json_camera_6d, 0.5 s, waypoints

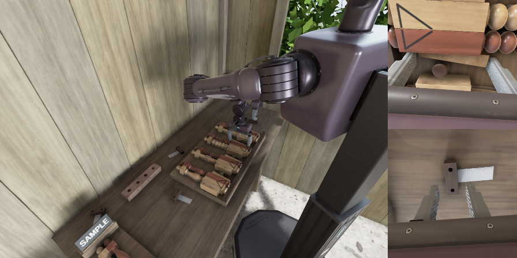R 399 -91 1247, 6 80 59, 48 -54 69, 38. L 252 68 1053, 10 82 56, -79 -28 54, 101. Base. Camera 1546, -6 -81 -59
{"right": {"position": [0.399, -0.091, 1.247], "rotation": [-0.875, -0.245, 0.418, 0.481, -0.543, 0.688], "gripper": 0.038}, "left": {"position": [0.252, 0.068, 1.053], "rotation": [-0.600, 0.498, -0.626, -0.794, -0.277, 0.541], "gripper": 0.101}, "base": [0.000, 0.000, 0.000]}

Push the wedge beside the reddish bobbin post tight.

{"right": {"position": [0.399, -0.091, 1.247], "rotation": [-0.875, -0.248, 0.416, 0.481, -0.535, 0.694], "gripper": 0.038}, "left": {"position": [0.263, 0.067, 1.043], "rotation": [-0.580, 0.508, -0.637, -0.787, -0.147, 0.600], "gripper": 0.101}, "base": [0.000, 0.000, 0.000]}
